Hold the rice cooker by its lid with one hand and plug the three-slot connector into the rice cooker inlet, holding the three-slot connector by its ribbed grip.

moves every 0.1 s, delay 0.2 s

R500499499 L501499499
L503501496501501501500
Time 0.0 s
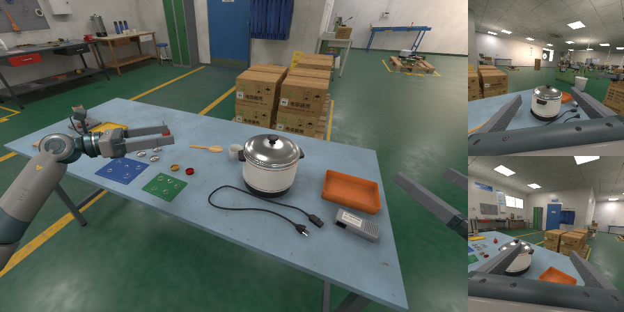C537 R607577337480507598598507519128e613649235 L453579383591507541541475413128e364615286

L508504492501502502494
L518510485502505505500
L529516478503509508495
L539522474505512511500
L547526472505513513494
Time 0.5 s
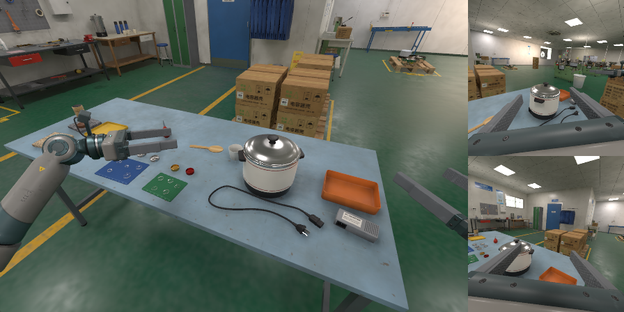C537 R607577337480507598598507519128e614649235 L457582380592510538539478411117e364615286

L552526472506514513500
L554526474506514513495
L556525477506514513500
L557524480505514513494
L558523483505514513500e537505544
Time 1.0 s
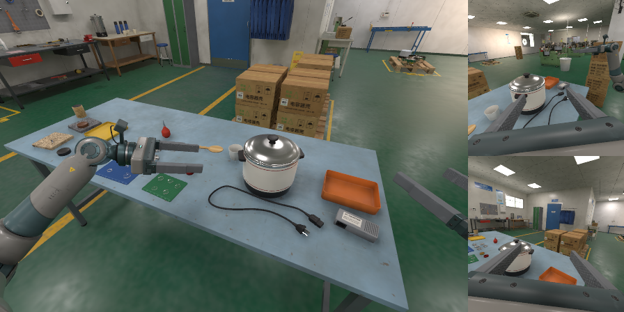C537 R607577337480507598598507519128e613649235 L479594369595525520523491403106e367614294

L558522486505513513495e544507545
L559521488505513513500
L559521490506513513494
L559521492506513512500
L558521493506513512495
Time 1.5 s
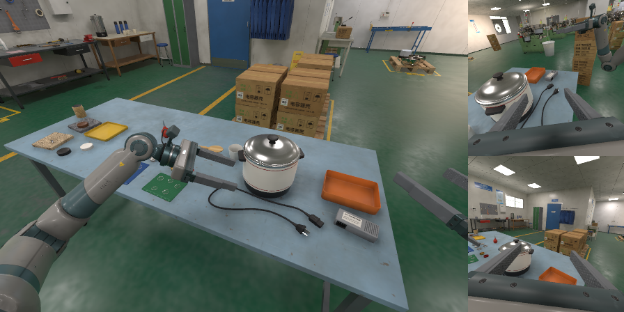C537 R607577337481507598598507519128e613649235 L505604363590543503503501400089e383616312

L558521494505513513500
L557521496505513513494
L557521497506513513500
L556522498506513513495
L555523499506514514500
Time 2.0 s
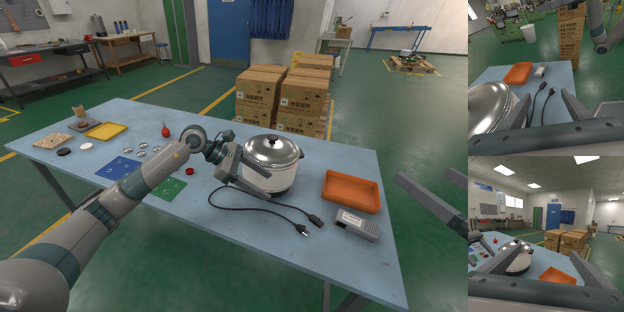C537 R607577336481507598598508519128e613649235 L531614361580560489481508402078e409615331

L554524500506514514494
L552524501507515514500
L548525502507515514495
L543526503507515514500
L538526503507515514494
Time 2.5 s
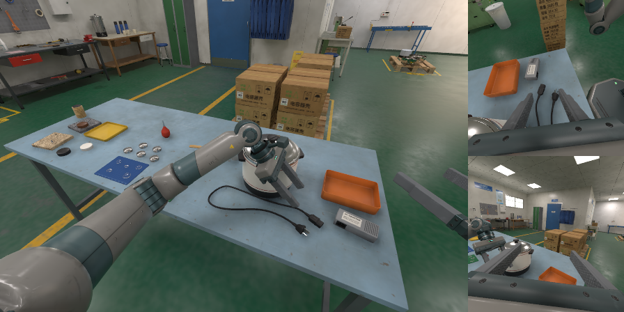C537 R607577336481507598598508519128e613649235 L555626361561576479457509410062e439608343

L532527503507515515500
L526528503508515515496
L519527503507514514500
L512526503507513512500
L505521502506511510500
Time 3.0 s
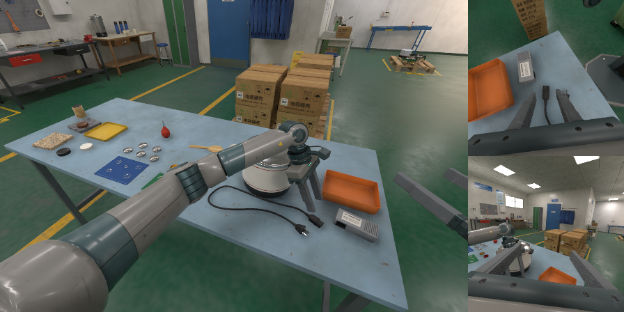C537 R607577336480507598598508519128e613649235 L571639363536590475435505424052e468596346

L501515501504508508500
L499508500
L499503500502502502497
L499500499501500500497
L499499499501500500500
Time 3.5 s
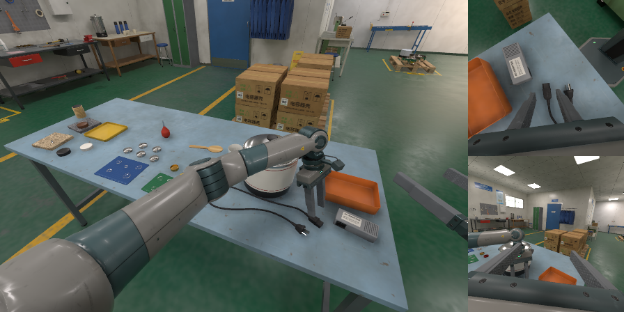C537 R607577336480507598598508519128e613649235 L574646364521595476425500434052e483590344

R499499499
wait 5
L498498499
hold
hold
hold
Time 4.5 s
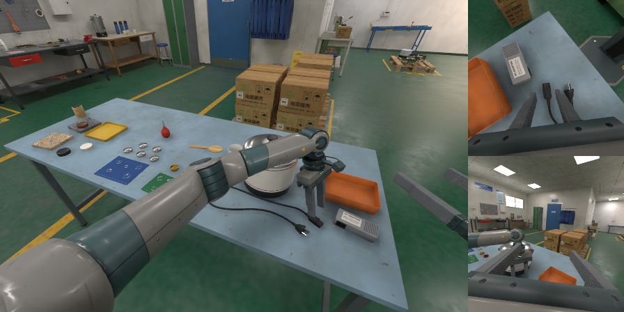C537 R607577336480507598598508519128e613649235 L574647364520595477425500434049e483590344

L498501499
L498503499
L497508499
L497513499
L497518499e502511495
L498520499e504512494
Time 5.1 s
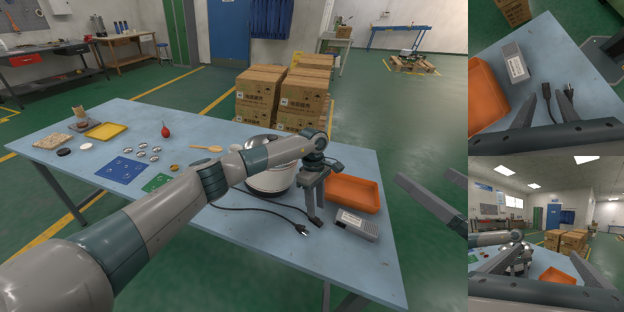C537 R607577336480507598598508519128e613649235 L573648364520595477425500434049e482591343

L499519498
L499516499
L498512499
L498508499
L499504499
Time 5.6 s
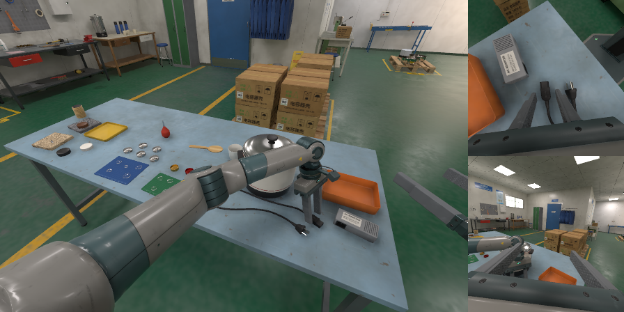C537 R607577336480507598598508519128e613649235 L573656364520595477425500434049e483596341

hold
hold
L499498500500500500460
L499498500500500500460
L499498499500500500466
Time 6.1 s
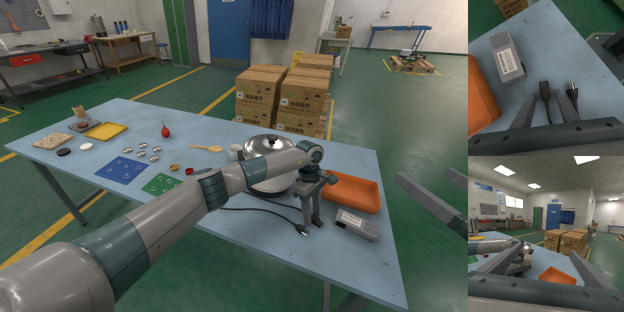C537 R607577336480507598598508519128e613649235 L573659364520595477425500434049e483597341

hold
hold
hold
R496500501499500500500 L498492499
R493501504497500499496 L497483497
R487502510494500498500 L494468495500499500500
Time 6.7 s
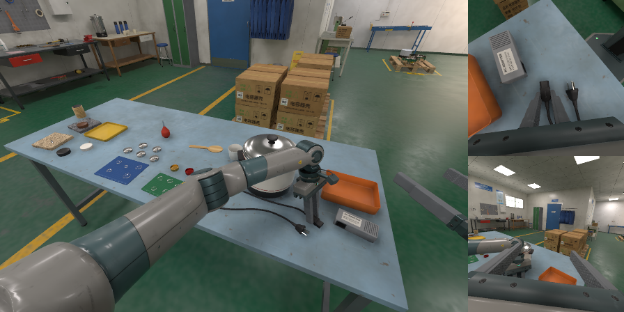C537 R607577336480507598598508519128e613649235 L573659364520595477425500434024e483597341

R481503515490500497491 L489457492500497500500
R474503522488500497500 L479450491499494500500
R469503528486500496496 L469449490499491500500e465492514
R465503532486499496500 L458454492499489500500e458497513
R463502534486499496496 L450461496499488500500
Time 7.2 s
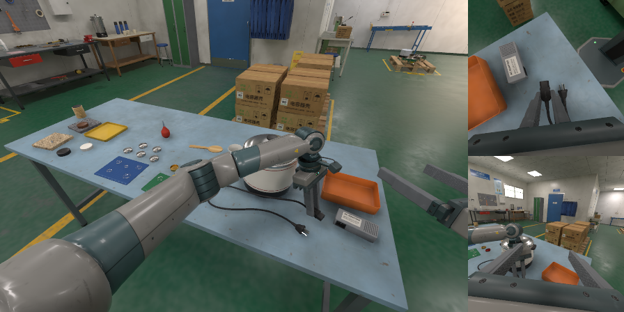C537 R600579343481520596598507518115e616644244 L568643361521595478428500430024e476593345

R463501534487499497500 L443470501499488501500
R463500535488500497495 L439477505499488501500
R463500535489500497500e497469548 L436484510499489501500
R462500536490500497496e505463541 L436489515499490501500e438491504
R464500535490499497500e512458536 L436494520499490501500e439488502
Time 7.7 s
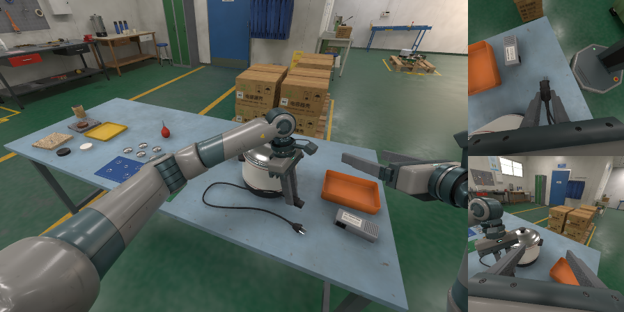C537 R584580359482540590598505518106e615632269 L546628361525595483442501418024e454592350

R465500535490499498495e511456535 L438497525499490501500
R465501535490499498500e508454535 L441501529499490500500
R465502536490500498496e501455535 L443504532500491500500
R465502536490499498500e491459536 L446508536500490501500
R465502536490499498495e487459535 L449510540500490501500
